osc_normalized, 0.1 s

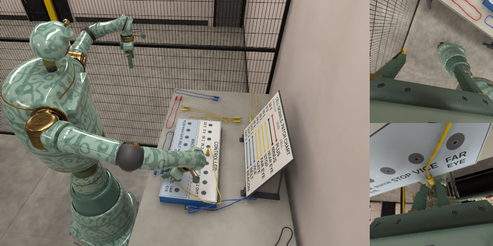R 435 -211 81, -60 30 -74, -45 -90 0, 21. L 302 407 325, 0 0 -100, 0 -100 0, 110. Base. Camera 457 -934 1024, 7 74 -67, 99 -12 -2

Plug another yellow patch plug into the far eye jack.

[-0.003, 0.001, -0.023, 0.000, 0.000, 0.000, 0.62, 0.000, 0.000, 0.000, 0.000, 0.000, 0.000, -1.00, 0.000, 0.000, 0.000]
